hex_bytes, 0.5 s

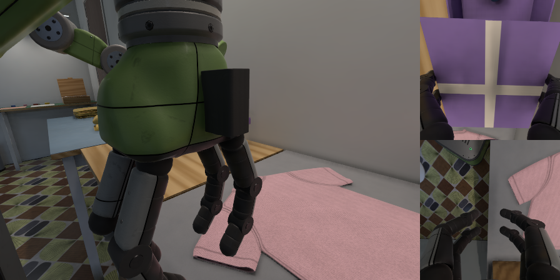R -21 129 134, 0 100 0, 74 0 67, 36, tips 18 -26 146, 18 26 147, -18 26 146, -18 -26 146. L 19 154 754, 1 100 0, 78 -1 62, 126, tips 18 92 134, 18 -92 135, -18 -92 135, -18 94 134. Base. Camera 241, -1 28 96, 100 4 0

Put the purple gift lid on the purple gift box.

8057FF7FD800800800B7B800800800800800800800800800800800800D4D8477917F47F2803000800800800800800800800800800800800800800800800
